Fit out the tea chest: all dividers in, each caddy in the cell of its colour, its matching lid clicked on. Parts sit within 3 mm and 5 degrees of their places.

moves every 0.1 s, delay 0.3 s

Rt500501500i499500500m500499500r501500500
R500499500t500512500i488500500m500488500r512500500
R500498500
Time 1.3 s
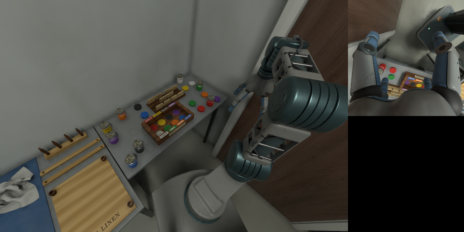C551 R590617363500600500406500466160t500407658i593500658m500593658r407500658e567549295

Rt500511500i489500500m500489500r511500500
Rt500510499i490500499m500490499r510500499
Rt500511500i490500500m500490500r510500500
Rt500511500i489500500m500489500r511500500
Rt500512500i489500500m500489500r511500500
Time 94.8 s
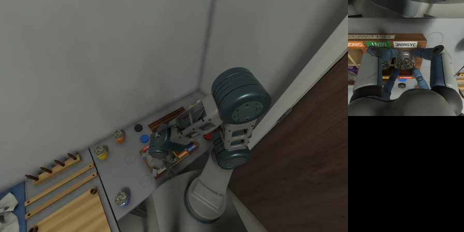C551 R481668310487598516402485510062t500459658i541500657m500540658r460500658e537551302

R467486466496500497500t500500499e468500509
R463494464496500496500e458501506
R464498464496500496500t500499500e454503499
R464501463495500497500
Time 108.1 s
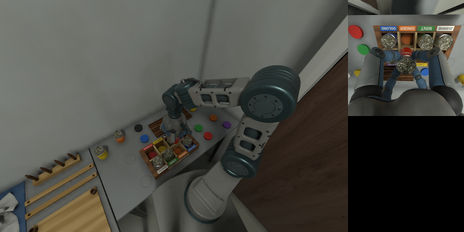C551 R500650338501600501401501512045t500468657i533500657m500533657r468500657e552550304

R459512483
R470516488
R484517493
R494514497
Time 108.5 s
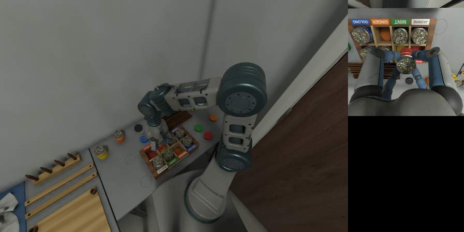C551 R479651328501600501401501512045t500468657i533500657m500533657r468500657e539551308

R499509499
R500504500
hold
hold
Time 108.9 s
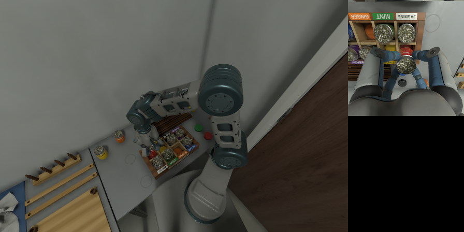C551 R471658324501600500401501512045t500468657i533500657m500533657r468500657e530553310

R500500500
hold
R500501500
R500503500
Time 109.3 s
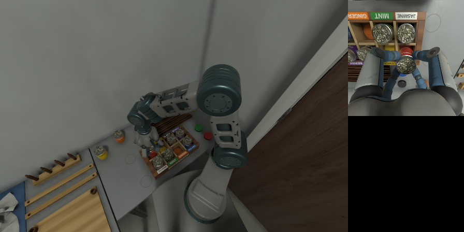C551 R471659324500600500401500512045t500468657i533500657m500533657r468500657e529554310

R500507500
R500515500
R500522500500500501500
R500523500
R501520500
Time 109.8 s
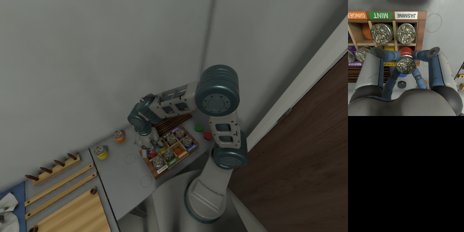C551 R471661324500600500401500512045t500468657i533500657m500533657r468500657e528554310

R500515500
R500510500t500511496i482500492m501481492r518500493
Rt500504499i494500498m500493498r506500498
Rt500499500i501500500m500501500r499500500
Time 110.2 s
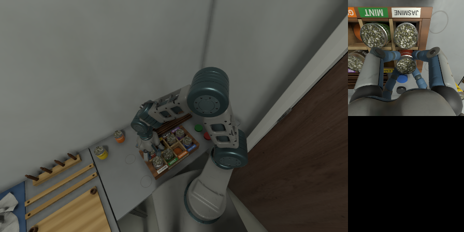C551 R471670324500600500401499512045t500468657i533500657m500533657r468500657e524556311

R500499500t500497500i503500500m500503500r497500500
Rt500495500i505500500m500505500r495500500
R500500500t500494500i506500500m500506500r493500500
Rr495500500
Ri502500500m500503500
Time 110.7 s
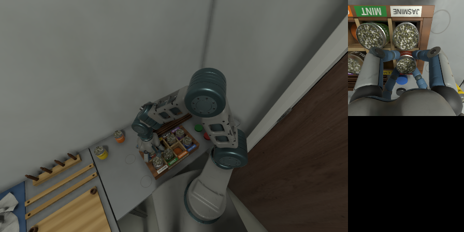C551 R471672324499600500401499512049t500466657i535500657m500535658r466500657e522557312

R500496500m500501500
R500488500
R497479500
R492472500
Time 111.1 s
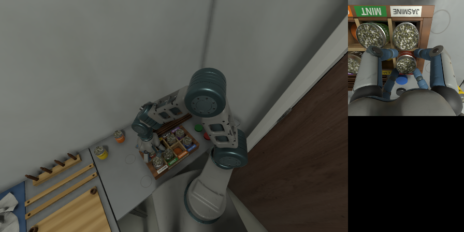C551 R471672324499600500401499512061t500460657i540500657m500540658r460500657e522557312

R480472501
R464479501e483506503
R452489501
R446496501
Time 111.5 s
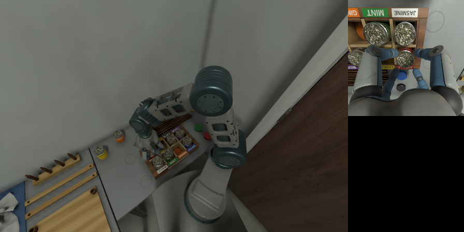C551 R469664324499600500401499512061t500460657i540500657m500540658r460500657e526555311

R444500502t500499500i501500500
R444502502500500500500
R444503501
R444503501
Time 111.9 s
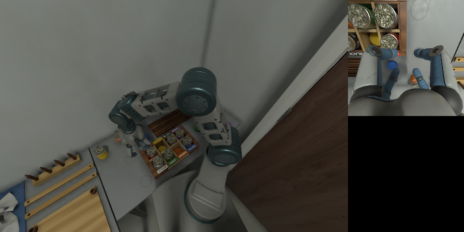C551 R451658324500600500401500512061t500460657i540500657m500540658r460500657e514558313

R444503501
R445503502
R447504502e456525502
R451505501
